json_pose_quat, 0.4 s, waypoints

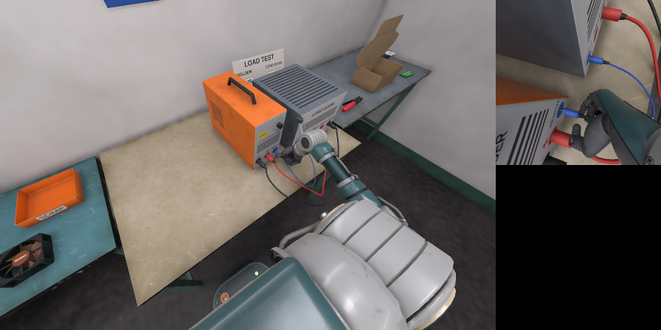R 444 -419 55, 45 61 -65, 5 -74 -67, 9, tips 18 30 106, 18 64 108, 6 43 76, -10 40 66, -21 39 60. Base. Head -32 55. Camera 112 -44 678, 49 -30 -82, -53 -85 0
{"arm": {"position": [0.444, -0.419, 0.055], "rotation": [0.353, -0.906, 0.061, -0.225], "gripper": 0.009, "thumb": [0.018, 0.030, 0.106], "index": [0.018, 0.064, 0.108], "middle": [0.006, 0.043, 0.076], "ring": [-0.010, 0.040, 0.066], "little": [-0.021, 0.039, 0.060]}, "base": [0.000, 0.000, 0.000], "head": [-0.562, 0.954]}

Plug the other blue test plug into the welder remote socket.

{"arm": {"position": [0.443, -0.422, 0.055], "rotation": [0.354, -0.906, 0.057, -0.224], "thumb": [0.018, 0.030, 0.107], "index": [0.018, 0.063, 0.107], "middle": [0.006, 0.044, 0.077], "little": [-0.021, 0.039, 0.059]}}
